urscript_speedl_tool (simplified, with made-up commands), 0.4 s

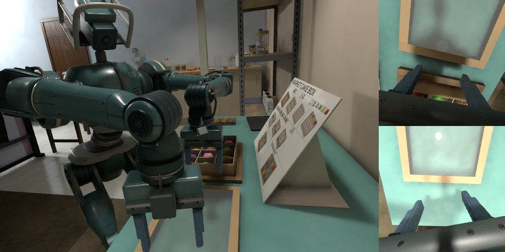R -53 279 294, 1 100 1, 100 -1 4, 75. L 15 306 580, -1 100 -1, -97 0 23, 75. Base. Camera 373, -3 29 96, 100 9 0

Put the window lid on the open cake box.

right: speedl(in_tool([-0.001, 0.004, 0.045, 0.00, -0.01, 0.60]), a=5)
right: rq_move(81)
left: speedl(in_tool([0.000, 0.000, 0.000, 0.00, 0.00, 0.00]), a=5)
left: rq_move(80)
set_base([0.000, 0.000, 0.000])
